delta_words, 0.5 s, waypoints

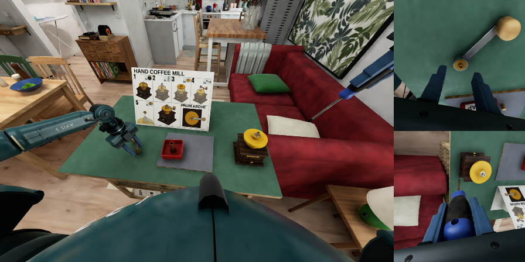R 395 152 293, -23 97 13, -96 -20 -18, 32. L -278 503 342, 28 96 -8, 49 -7 87, 40. Base. Head 5 48. Camera 1394, 0 74 67, 100 0 0

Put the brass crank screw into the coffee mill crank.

R right 0 close 32 L left 2 up 10 tipaway 9 cw 11 tipleft 8
